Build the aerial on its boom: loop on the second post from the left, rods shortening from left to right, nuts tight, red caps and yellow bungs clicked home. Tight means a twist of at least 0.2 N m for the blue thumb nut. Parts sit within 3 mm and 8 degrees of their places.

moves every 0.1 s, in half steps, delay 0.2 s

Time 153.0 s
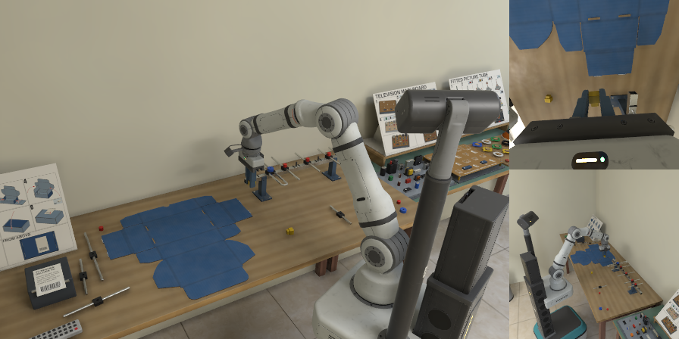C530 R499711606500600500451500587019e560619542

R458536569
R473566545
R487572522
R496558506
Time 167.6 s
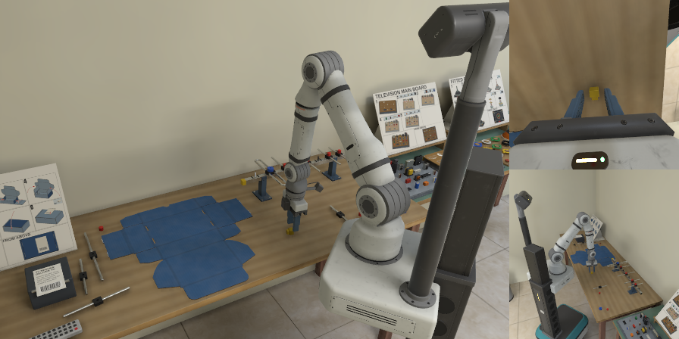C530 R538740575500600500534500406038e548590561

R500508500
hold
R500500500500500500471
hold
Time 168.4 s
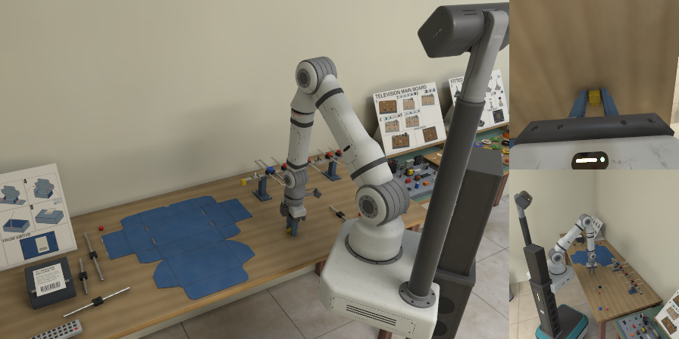C530 R537745576500600500535500406023e546595564

hold
hold
R502478501
R504454506
R516432521
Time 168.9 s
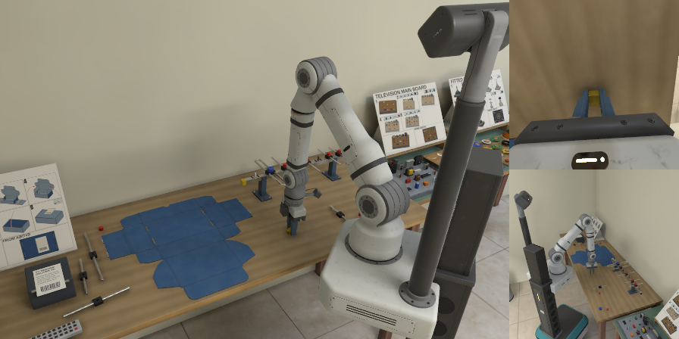C530 R537745575500600500535500406019e546595564

R530426539
R545434562
R554448576
R560460585
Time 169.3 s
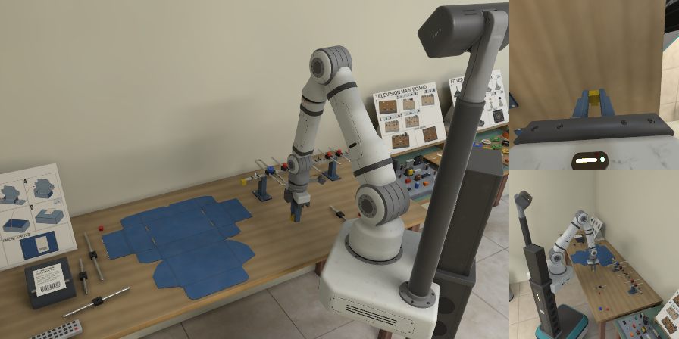C530 R542732581500600500534500406019e554585558

R561462587
R563462586
R563462586
R563464586
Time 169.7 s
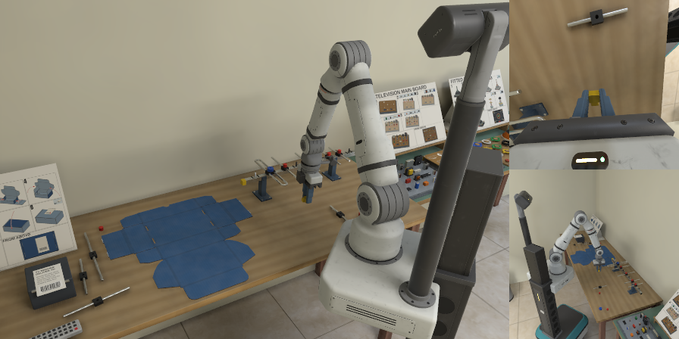C530 R554723598500600500534500406019e567581559

R563464588
R563464588
R563464588
R563468586
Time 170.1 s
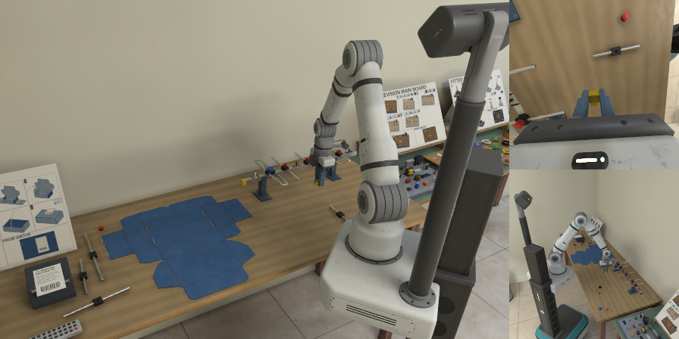C530 R568715616500600500534500406019e577581562

R563472588
R564478591
R566486591
R566490591
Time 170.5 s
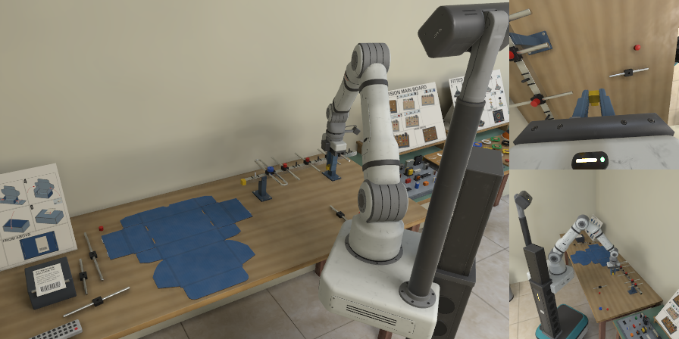C530 R581708634500600500534500406019e584584567

R566492591
R566494591
R568496592
R568494592
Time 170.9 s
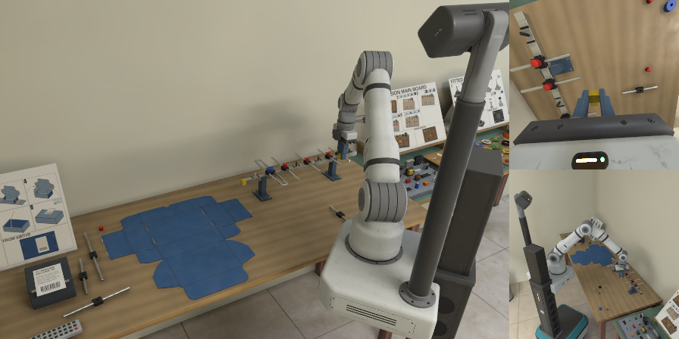C530 R594706652500600500534499406019e591592576

R568494592
R563494588502500501500
R559496582
R546496565
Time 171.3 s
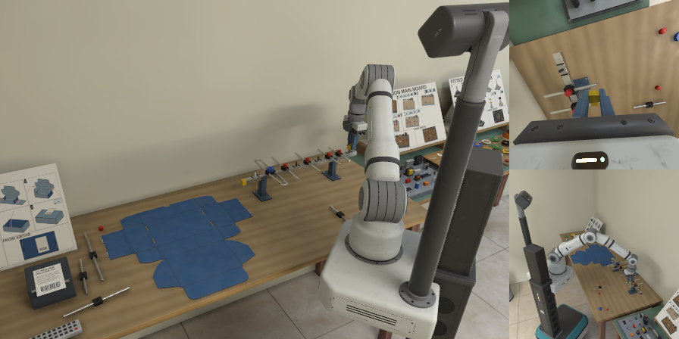C530 R608705671500600499534499406019e598605586

R532498544
R517498523
hold
hold
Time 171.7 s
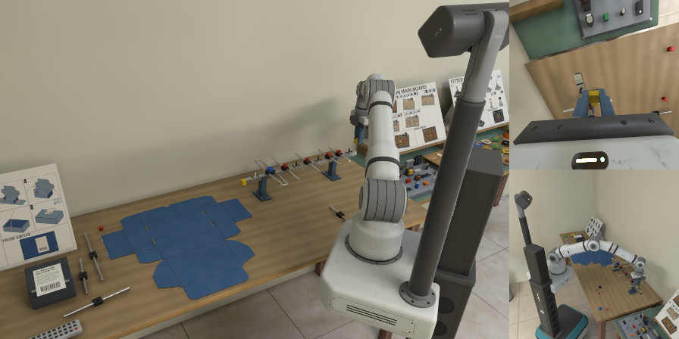C530 R617704683500600500534500406019e603620594

hold
hold
hold
B505500496
B513500490
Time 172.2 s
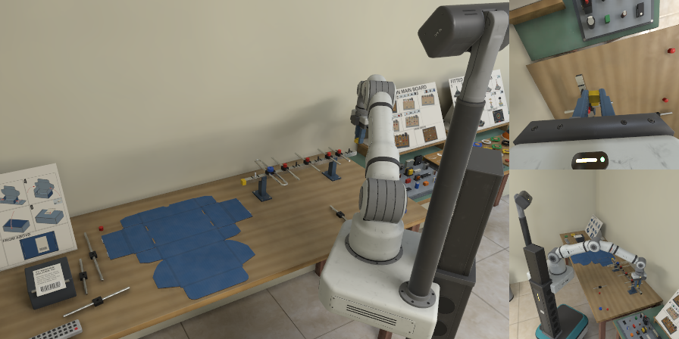C530 R617704683500600500534500406019e603621594

B522500480
R497500501 B530499469
R502500501 B539498459
B546498452
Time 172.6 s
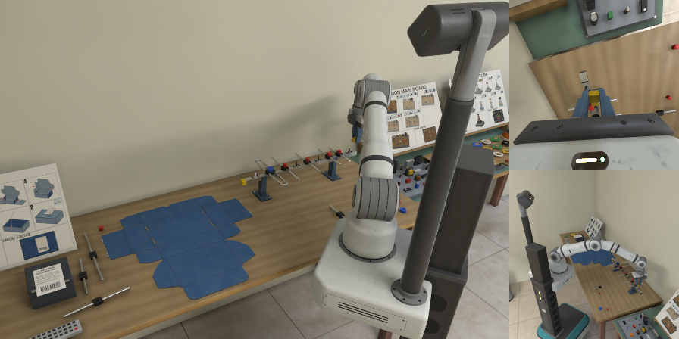C530 R614704685500600500533500406019e600621596

B551497447
R500500500 B553497441
B554496439
B553495441
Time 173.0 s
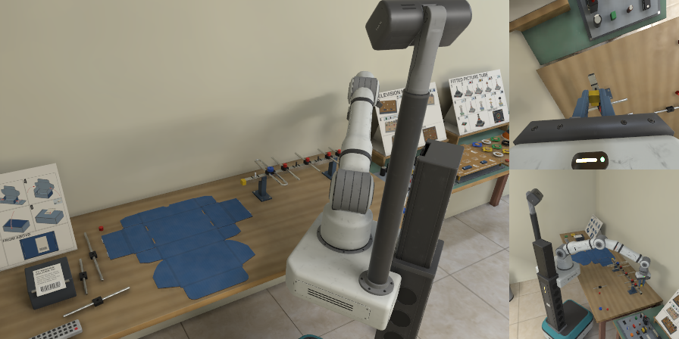C530 R615704692500600500524500403019e592621604

B550494444
B545494450
B539493459
R502500500 B531492471
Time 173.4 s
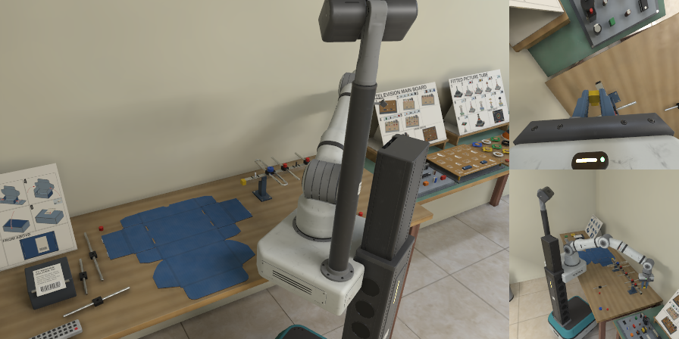C530 R621704697500600500511500401019e587621613

B521492485
R498500500 B510492499
hold
hold
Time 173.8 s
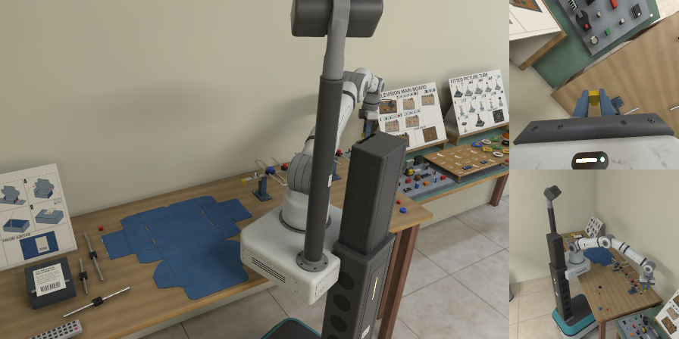C530 R628704697500600500502500400019e586621618

hold
hold
hold
hold
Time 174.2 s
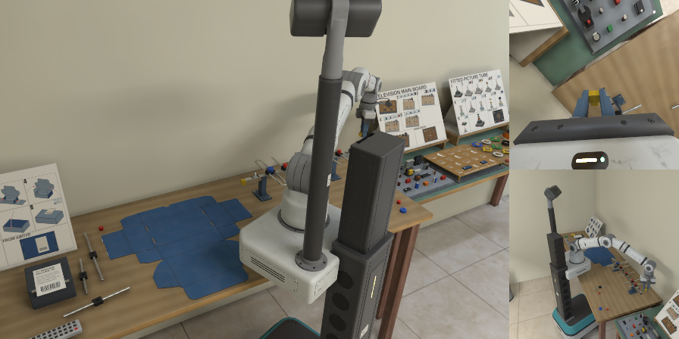C530 R625704699500600500502500400019e584621619

B500500500 E503500
E521500
E549500
E575500
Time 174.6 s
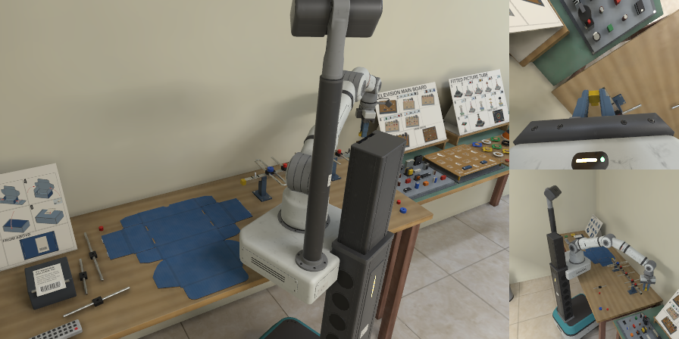C530 R625704699500600500503500400019e584621619

E585500
E572500
hold
hold
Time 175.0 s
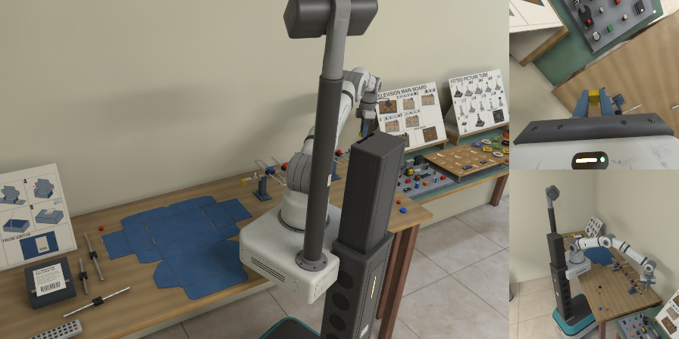C530 R625704699500600500503500400019e584621619

hold
hold
hold
hold
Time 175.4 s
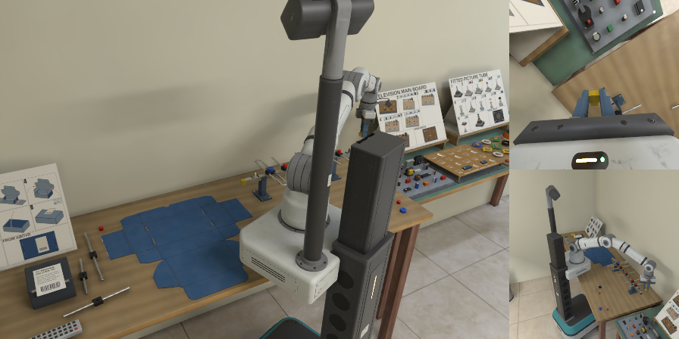C530 R625704699500600500503500400019e584621619

hold
R500502500500492500500
R498504499500484500500
R497506501500474500500
R497508501500466500500
R497510501500460500500
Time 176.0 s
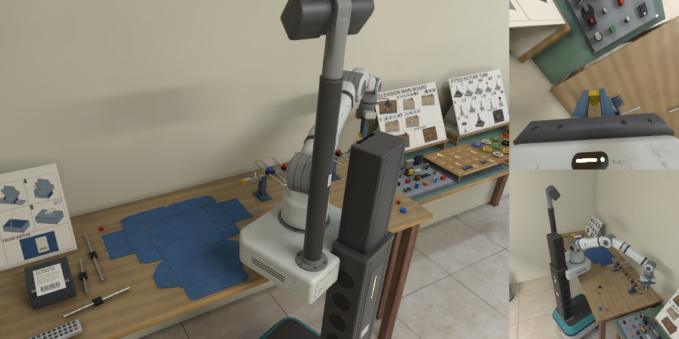C530 R625705699500600500510500401019e584621619

R497514501500460500500
R497534501500462500500
R497558501500468500500
R498572499500480500500
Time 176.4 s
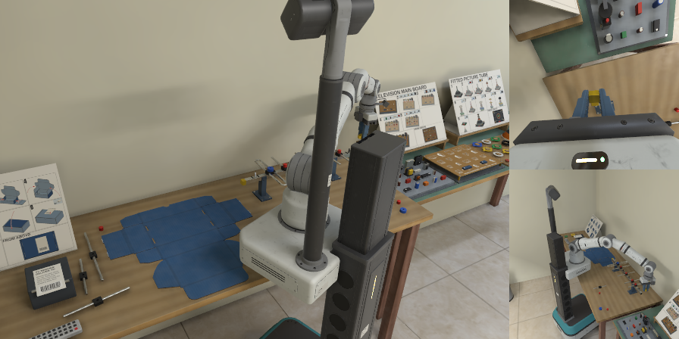C530 R625707699500600500537500407019e584622620

R498568499501490498500
R498548499
R500530500
R502514501
